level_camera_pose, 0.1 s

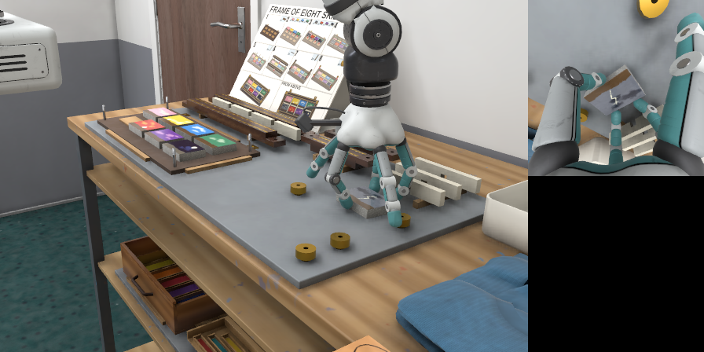R 162 337 802, 4 100 2, 89 -5 46, 61, tips 0 -37 146, 107 -35 134, 23 31 146, -23 32 146, -108 -35 133. Base. Camera 369, 0 36 93, 100 0 0
R540584451504600502589495546061t500500500i500500500m500500500r500500500l500500500 B500500500

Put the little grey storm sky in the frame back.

R540584451504600502589495546046t500505499i496502503m499498499r501498499l505502505
